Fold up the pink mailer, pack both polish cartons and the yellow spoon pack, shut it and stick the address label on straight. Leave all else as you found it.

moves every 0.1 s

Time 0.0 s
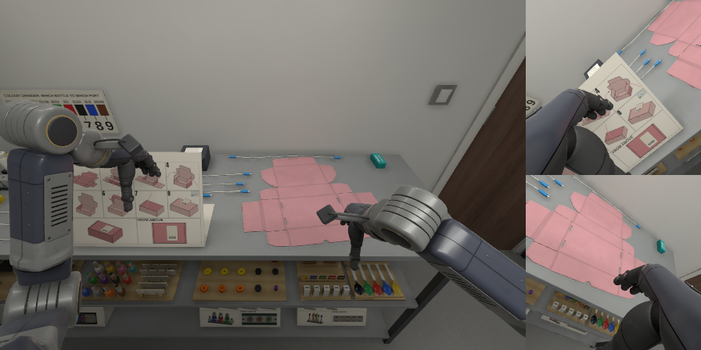C538 R549613332500600500513500599096t515488623i521606624m504606625r487607622l472604602e609594272 L431589351500600500487500401096t515512623i521394624m504394625r487393622l472396602e407605294 E507538

R500499499 L500499499
R500497499 L500496499
R500490499e500491500 L500490499e500490501
R500482499e500483500 L501483498e501483500
R500479498e500480499 L500479498e501480499
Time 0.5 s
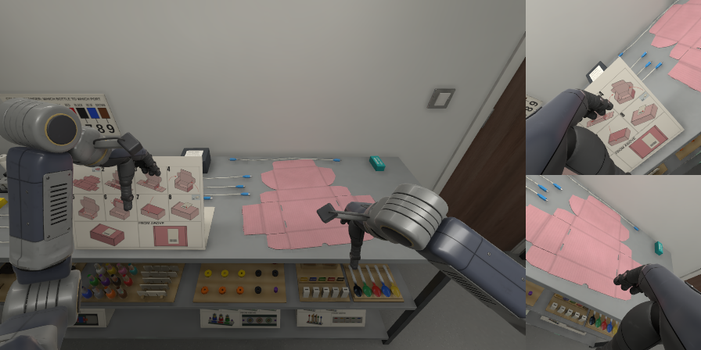C538 R549612332500600500513500599096t515488623i521606624m504606625r487607622l472604602e609593272 L431589351500600500487500401096t515512623i521394624m504394625r487393622l472396602e407605294 E507538

R500482498e500482499 L500482498e501482499
R501489499e500488499 L500488499e500489499
hold
hold
R500499499
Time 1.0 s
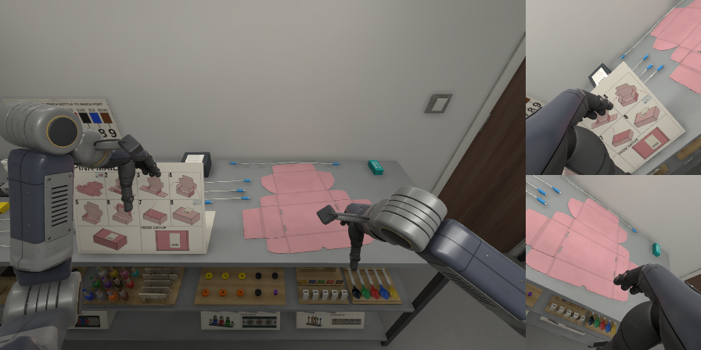C538 R549613332500600500513500599096t515488623i521606624m504606625r487607622l472604602e609594272 L430590351500600500487500401096t515512623i521394624m504394625r487393622l472396602e407605294 E507538

hold
hold
B501498501
B506493504
B514486509
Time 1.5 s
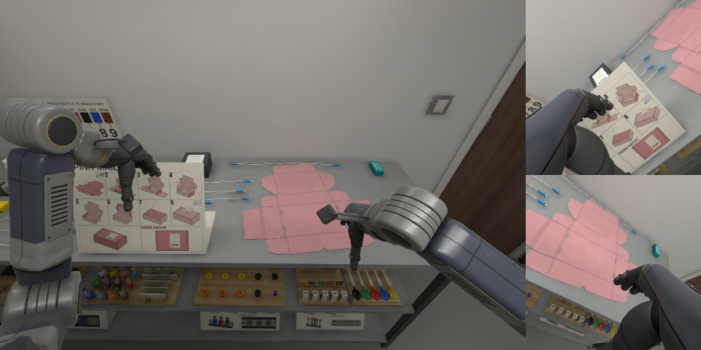C537 R549613332500600500513500599096t515488623i521606624m504606625r487607622l472604602e610594272 L431589352500600500487500401096t515512623i521394624m504394625r487393622l472396602e408605295 E507538

B521478514
B528471518
B534465521
B539460524
B542457527
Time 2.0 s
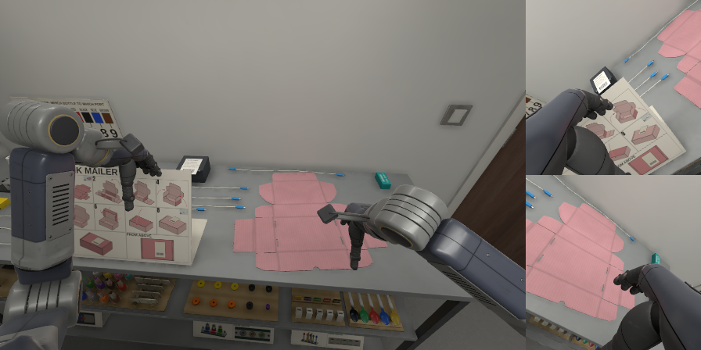C537 R549613332500600500513500599096t515488623i521606624m504606625r487607622l472604602e607594269 L431589352500600500487500401096t515512623i521394624m504394625r487393622l472396602e406605294 E507538

B544455529
B545454529
B544454528
B543456527
B540459526
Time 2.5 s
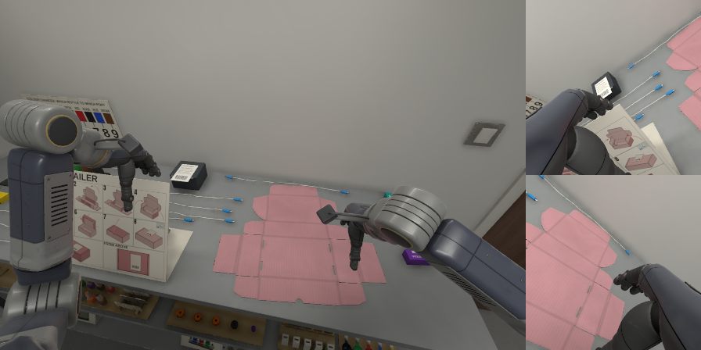C538 R548613332500600500513500599096t515488623i521606624m504606625r487607622l472604602e606594269 L430589351500600500487500401096t515512623i521394624m504394625r487393622l472396602e405605293 E507538

B535463523
B529469519
B523476515
B517483511
B509490506
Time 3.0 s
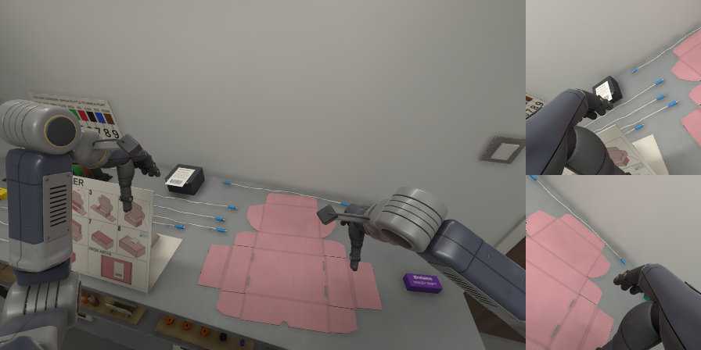C538 R548613331500600500513500599096t515488623i521606624m504606625r487607622l472604602e608594272 L430589351500600500487500401096t515512623i521394624m504394625r487393622l472396602e406605293 E507538

hold
hold
hold
hold
hold
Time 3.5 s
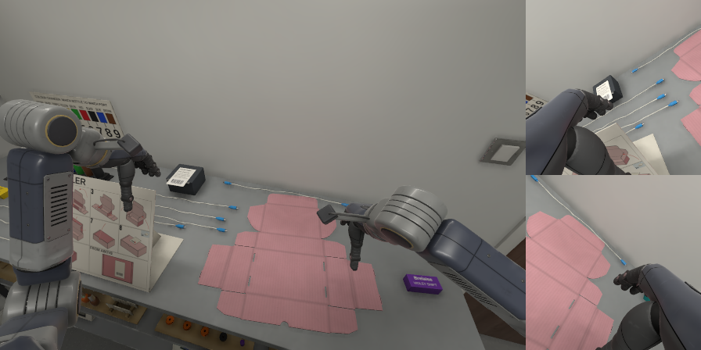C537 R549613332500600500513500599096t515488623i521606624m504606625r487607622l472604602e610594273 L431589352500600500487500401096t515512623i521394624m504394625r487393622l472396602e408605295 E507538

hold
hold
hold
hold
hold
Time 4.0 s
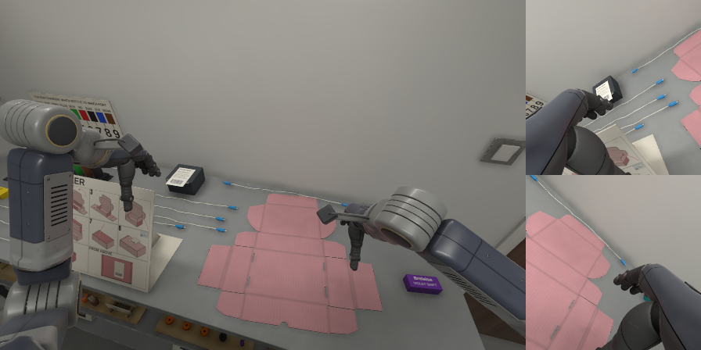C538 R549613332500600500513500599096t515488623i521606624m504606625r487607622l472604602e609594272 L430589351500600500487500401096t515512623i521394624m504394625r487393622l472396602e408605294 E507538

hold
Li498500500m500512501r500507501l500501501
Li496500500m500543488r500533498l501518507
Li495500500m501558464r502561474l505549500
Lm502544455r502555453l507562474
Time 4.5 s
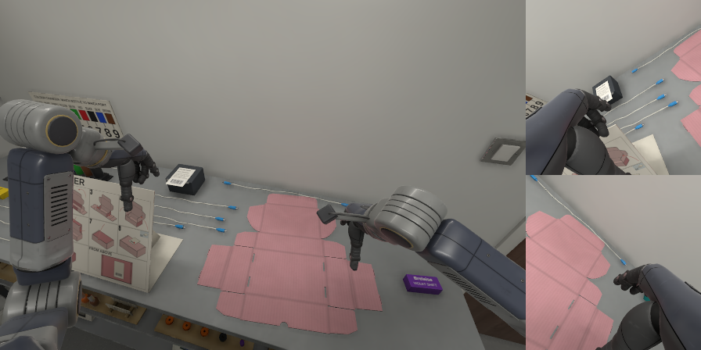C538 R549613332500600500513500599096t515488623i521606624m504606625r487607622l472604602e609594272 L430589351500600500487500401081t515512623i517394624m504437612r486430617l473418609e407605294 E507538

Li498500500m502520466r504530452l505543454
Lm501505485r502505472l504515459
Lm500502493r500501491l500500482
Lm500500495r500500495l501499493
Rm500499500
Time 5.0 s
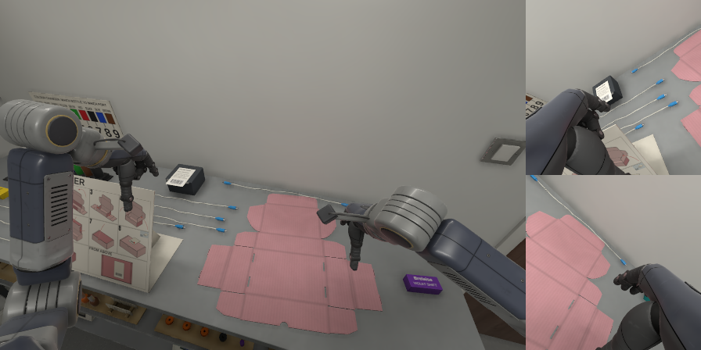C538 R549613332500600500513500599096t515488623i521606624m504606625r487607622l472604602e609594272 L430589351500600500487500401072t515512623i515394624m506457575r490460568l479461561e407605294 E507538

Ri498500500m500488501r500494501l500499500
Ri496500500m500457488r500467498l502482507
Ri495500500m502442464r502438474l505451500
Rm502456455r502445453l507438474
Ri498500500m502481466r503470452l505457455
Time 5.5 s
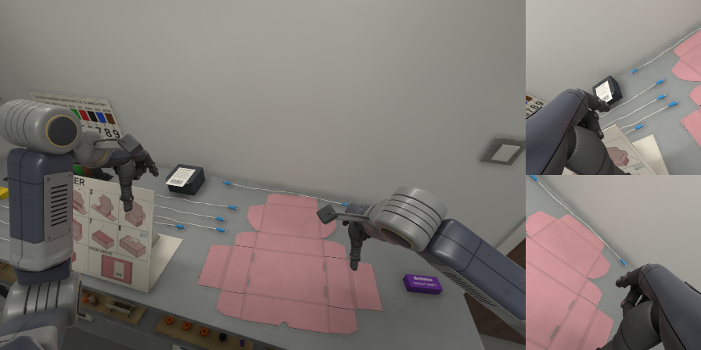C538 R549613332500600500513500599072t515488623i516604624m506546586r490542586l478544591e609594272 L430589351500600500487500401072t515512623i515394624m506456574r490460567l479461559e407605294 E507538

Rl503484459
Rm500498493l500499480
Rm500499495
Rr500500498l501500498 L501500500
Rl501501499 L505503503500503500500
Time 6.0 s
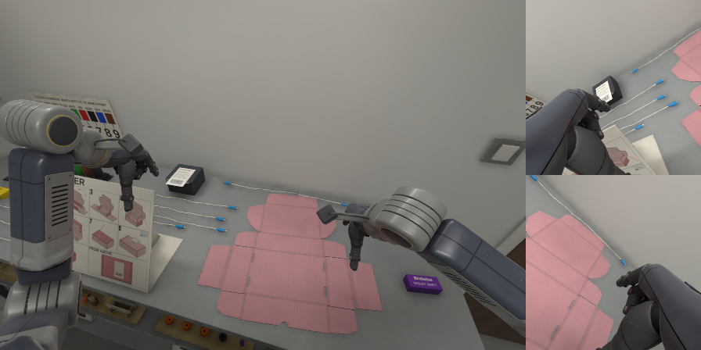C538 R549613332500600500513500599071t515488623i515605624m506543575r490540569l478538561e609594272 L431590352500600500487500401072t515512623i515394624m506456574r490460567l479461559e408605294 E507538

Rr500500498 L511510509500508500500e502503499
Rr500500498 L519518516501513500500e502505497
L527526522502518500500e503508496
L536534526502521499500e505509496
Rr500501499 L543542526503522497500e506511494
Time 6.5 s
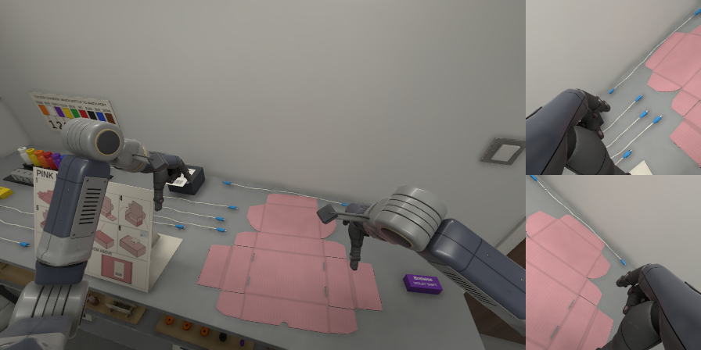C538 R549613332500600500513500599071t515488623i515605624m506543574r490540567l479539560e609594272 L445604364501600501456502410072t515512623i515394624m506456574r490460567l479461559e409608293 E507538

L547549524505523496500e507513493
L548553521506521495500e507513492
L547555517506518494500e507512492
L543555512506516493500e507512492
L538553507506512494500e507512493
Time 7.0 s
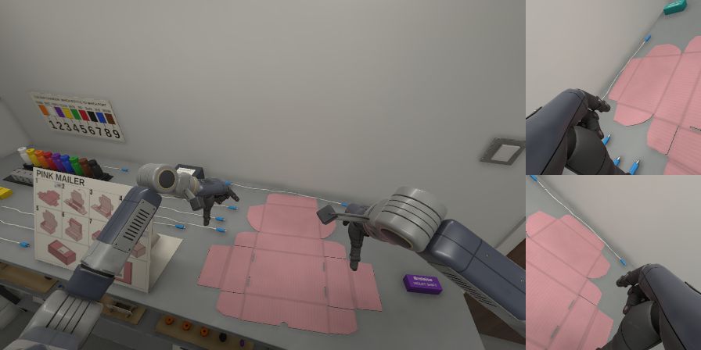C538 R549613332500600500513500599071t515488623i515605624m506543574r490540566l479539560e609594272 L471634374512599508429514432072t515512623i515394624m506456574r490460567l479461559e412614289 E507538

L531547504506508495500e506510493
L524539501505506497500e505508494
L516530499504504498500e504506496
L509519499503502498500e502503497
L504507499
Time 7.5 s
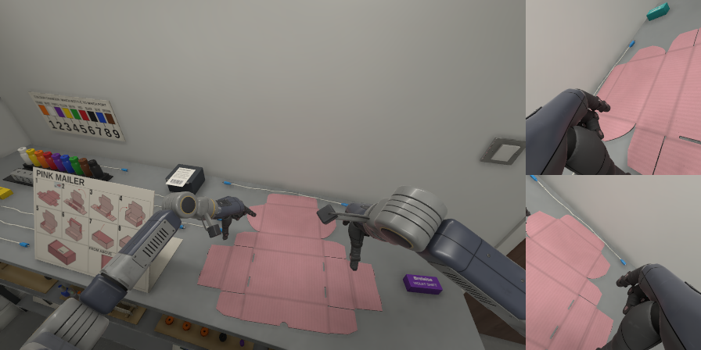C538 R549613332500600500513500599071t515488623i515605624m506543574r490540566l479539560e609594272 L481651375518597514424522439072t515512623i515394624m506456574r490460567l479461559e415618286 E507538

hold
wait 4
L500499498
hold
hold
R505507508501493501500t500502500i500499500 L498503500t500499500i500501500
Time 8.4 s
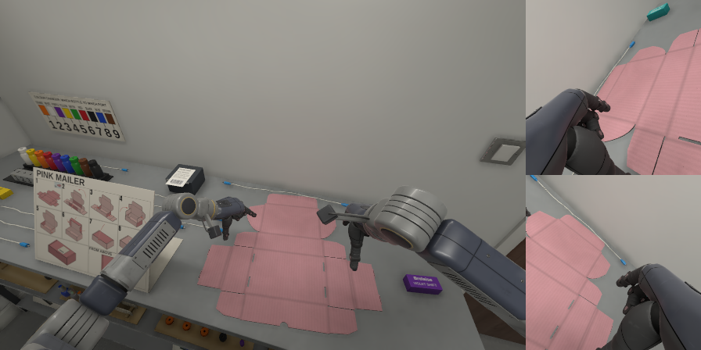C538 R549613332500600500513500599071t515488623i515605624m506543574r490540566l479539560e609594272 L481651375518597514424523439072t515512623i515394624m506456574r490460567l479461559e415618286 E507538

R510516518501485503500t500510501i500491501 L497507502t500490501i500509501
R515522524501479504500t500513501i500488501 L498508503t500488501i500512501
R517525528502475504500t500513499i500484495 L498508503t500487500i500516496
R517528530504474504500t500512493i500486489 L497508502t500488494i500514489
R516530530505475504500t500513485i500487483 L497508502t500487486i500513483
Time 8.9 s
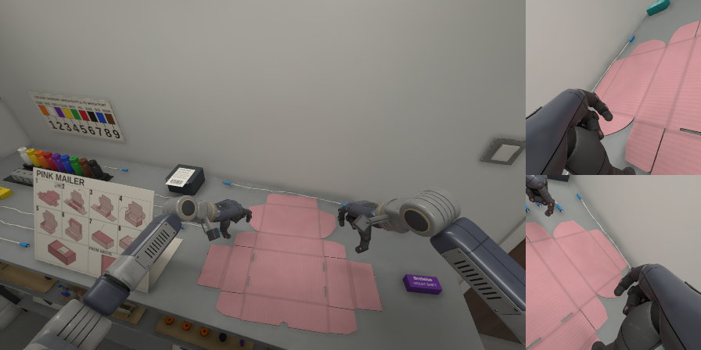C538 R556627347493600501469496595041t515507620i516583617m506543574r490540566l479539560e611601261 L479656377518597514424522439042t515494621i516417617m506456574r490460567l479461559e416619286 E507538

R515532530507475503500t501513491i500494498l500500499 L497508503t501486489i500507495
R513535529508475503500t500516496i501487497m500500498r500500497l500500498 L497508503t500484496i501512498m500500498r500500497l500500499
R512537528509475503500t500502494i500499496m500501500r500500499l500499500 L497509503t500498495i500501497m501500500r500500499l500501500
R512539527510476503500t500505496i501495496m500500499r500500499l500500499 L497509503t500496496i501505497m500500499r500500499l500500499
R510543523509480502500t501512494i502489496m500500497r500501498l500501498 L497508502t501489493i502510495m500500497r500499498l500500498
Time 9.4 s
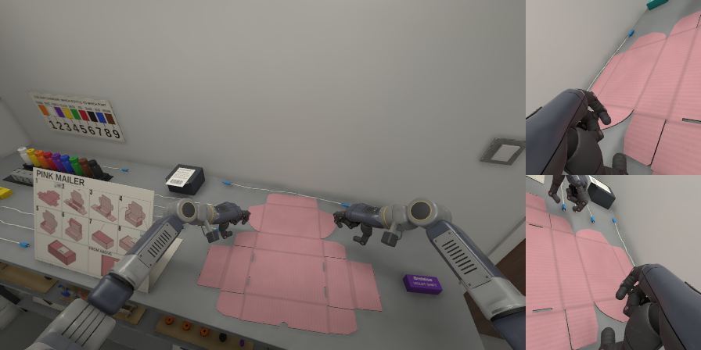C538 R563648364485598511431482570023t516521609i516574610m506544573r490540565l478539559e605607265 L478661379518597514424522439024t516480609i516426610m506456573r490460565l479461559e417619287 E507538

R507544517507485502500t500496498i500504498m500500501r500500501l500500501e480508520 L497508502501500501500t500503501i500498500m500500501r500500501l500500501
R504539508505491501500e484506514 L497507502t500507498i499493498m500500502
R501531501l500500501 L497506502
R500517499l501500500 L498503500t500504498
R500505498 L499501499
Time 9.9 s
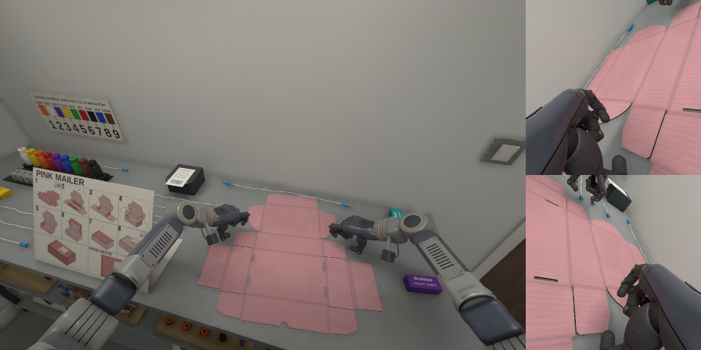C538 R565664367482597514424477560030t516516607i516579607m506544574r490540566l479539559e597611270 L476664380517597514424522439030t516484607i516422607m506456574r490460566l478461560e418620287 E507538

R500499499
hold
R500500499 L500500499
R500506499 L500506499
R500513499 L501513499
R500516499 L502516499
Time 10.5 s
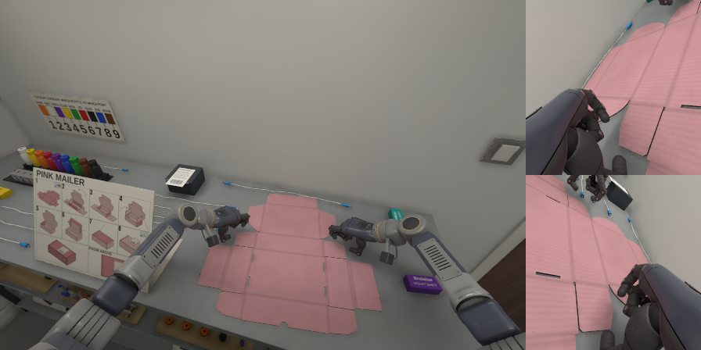C538 R565667367482597514424477560030t516516607i516579607m506544574r490540566l479539559e596612271 L477667381517597514424522439030t516484607i516422607m506456574r490460566l478461560e419620287 E507538

R501515499 L502515499
R500508498 L501509498
R500502498
hold
hold
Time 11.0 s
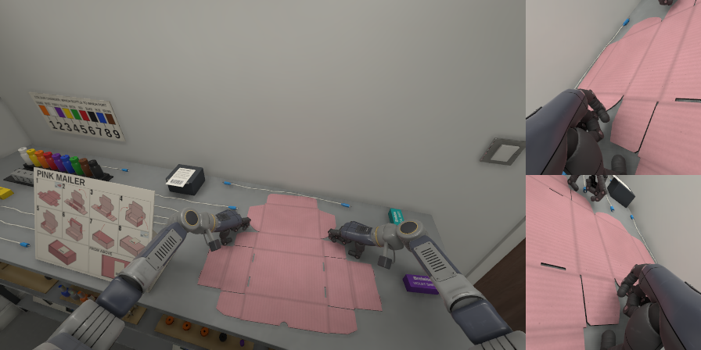C537 R565671368482597514424477560029t515517607i516579607m506544574r490540566l479539559e595613272 L477671381517597515424522439029t515483607i516422607m506456574r490460566l478461560e421621287 E507538

R495502500t501498500 L505502498t501502500
R490502500 L509502498
R489502500 L510502497
R492502500t502499500 L508502497
R494501499 L505501498e499499502
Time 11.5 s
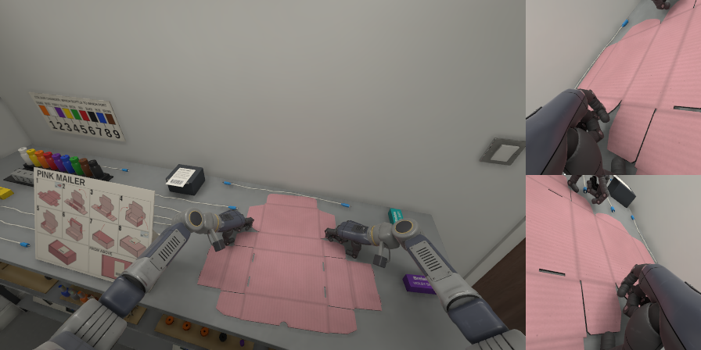C537 R563671369483598514424478561032t515514607i516579607m506544574r490540566l479539559e594613273 L480671381516598515424522439031t514485607i516422607m506456574r490460566l478461560e422621288 E507538

R495498499 L505498498t503500500
R495492499 L504492498
R494484499t503501500e506495500 L505484497t504499499
R492480498t503502499 L507481496500500499500t505498499
R490481498 L509481496
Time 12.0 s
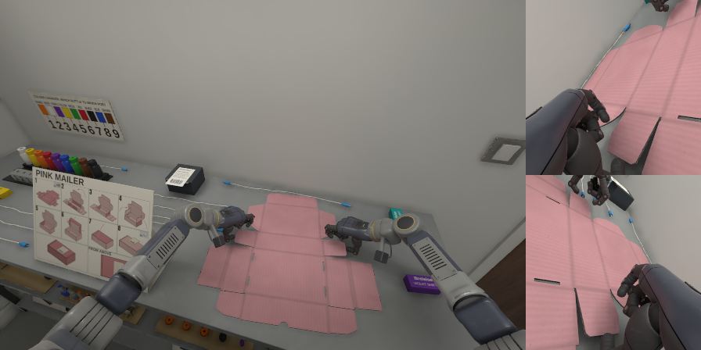C538 R562665368483597514424478560033t515513608i516579607m506544574r490540566l479539559e596611271 L481666380517597515424522439032t513486607i516422607m506456574r490460566l478461560e419620288 E507538

R487483499t504503499 L512483496t506498499
R484484501t504503499 L515484496t506498499
R479484501 L521485495
R472485502 L526486494t506499499
R468490503t504501499 L531491494
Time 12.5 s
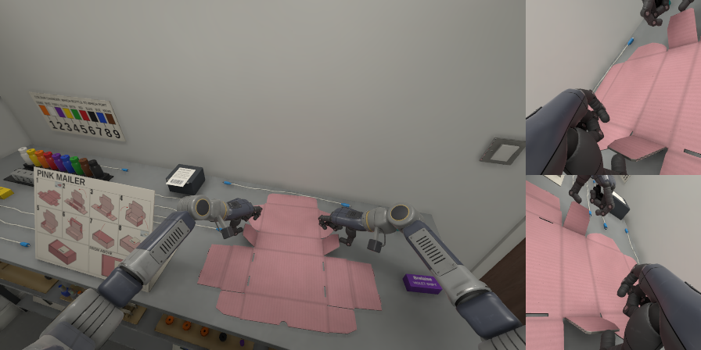C537 R555656370483597514424477560030t516516607i516579607m506544574r490540566l479539559e597609274 L487656380517597515424523439029t516483607i516422607m506456574r490460566l478461560e420618292 E507538

R467496503t503500500e494497510 L533496494t504502500e509497509
R467503503 L532503493e511498508
R468508502t501498501 L531509494t501504501e514501506
R473516501t500496501 L526516494e514503503
R479519501t499497501 L520519495t499503500
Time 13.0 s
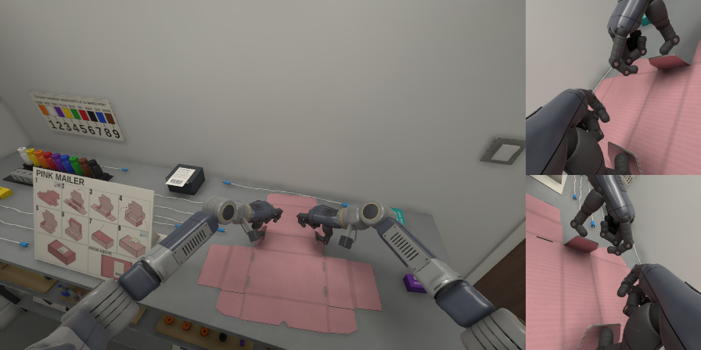C538 R537658371482597514423478560029t518517607i516579607m506544574r490540566l479539559e592609278 L505658377517598514424522439030t520485607i516422607m506456574r490460566l478461560e426617295 E507538

R488523500 L512524496t498502500
R495526499t499499500 L504527498t497501500
R498519499t499499500 L501519499
R499506499t499500500 L500506499t498501500
R502486499t498500500 L497486499t498500500
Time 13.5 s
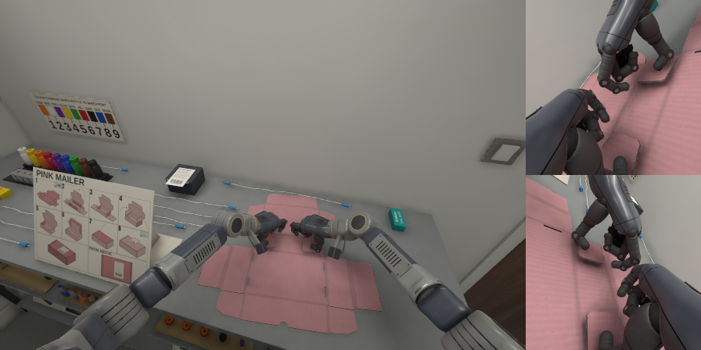C538 R534668372482597514424477560031t517515607i516579607m506544574r490540566l479539559e587613278 L508668376517597514424522439031t517486607i516422607m506456574r490460566l478461560e430620294 E507538

R507470497 L492470499
R516461495e519487498 L484461500
R522462490500499500500e522487494 L477462497500502500500t500499500
R522475475500497500500e522497482 L473475482500507500500e477498491
R518490460499496500500e519508469 L473490467500511500500t501499500e476505479
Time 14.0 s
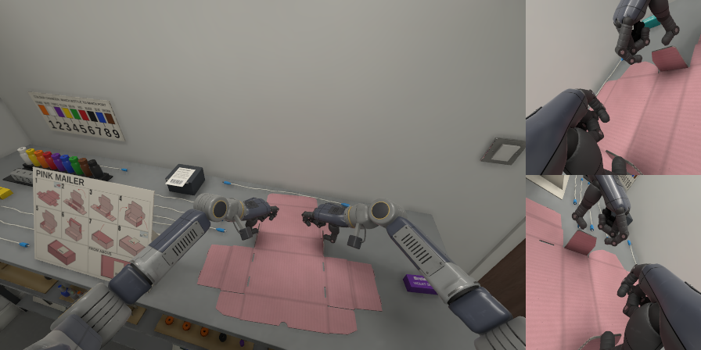C538 R543651366482597514422477559031t515515607i516579607m506544574r490540566l479539559e598609272 L499651373518597514421523443031t515485607i516422607m506456574r490460566l478461560e421618291 E507538

R514499453499495500500e515513463 L475499458499514500500
R511502451500494500500e511513462 L476502455499515500500
R511504451500494500500e508513461 L477504455499515500500
R511505451499494500500e505513460 L477504456499515500500
R511506452499494500500e501512460 L477506456499515500500
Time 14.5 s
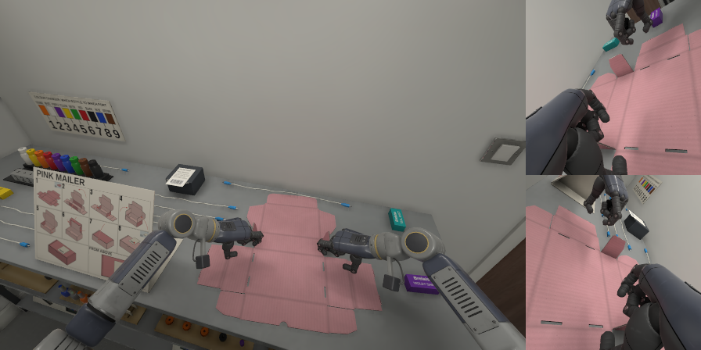C538 R550652341481597513417477551031t515515607i516579607m506544574r490540566l479539559e604616250 L485652350521597509409523465030t516485607i516422607m506456574r490460566l478461560e412624274 E507538

R512509453499495500500e498512459 L477510457499514500500
R512517456499496500500e493512460 L477517461499510500500
R512523461e489512463 L478523466499506501500
R510523470e488509470 L483524474
R507520479499499500500e490506480 L487520481
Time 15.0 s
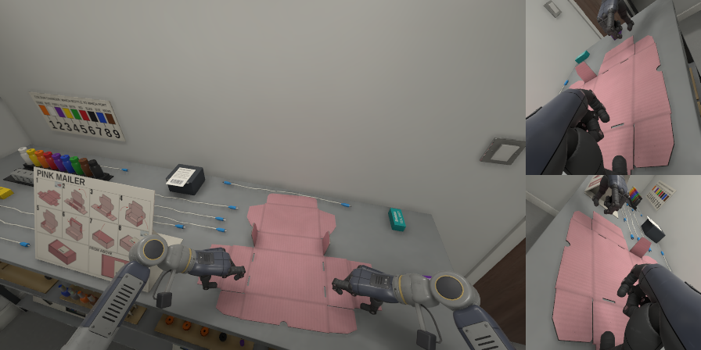C537 R556661319480597512415477547031t515515607i516579607m506544574r490540566l479539559e599623228 L474661331522597506405522480030t516485607i516422607m506456574r490460566l478461560e413630255 E507538

R504513488e495503491 L493512490
Re499501498
L500501499500501500500
hold
hold
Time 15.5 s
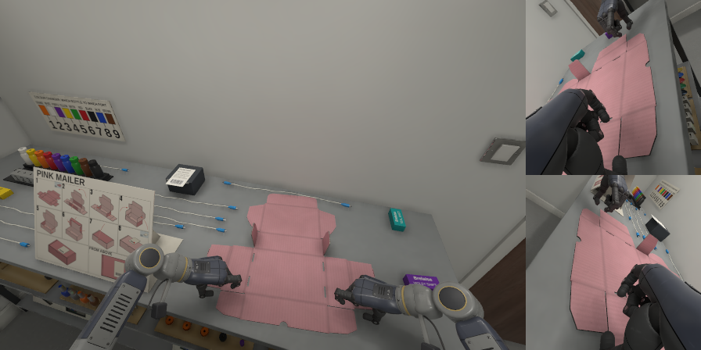C537 R557664316480597510414478546031t515515607i516579607m506544574r490540566l479539559e598624225 L472664329522597505404522481030t516485607i516422607m506456574r490460566l478461560e415631252 E507538

hold
hold
hold
R500499499
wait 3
R499505499 L499506499
R498512499 L499512499
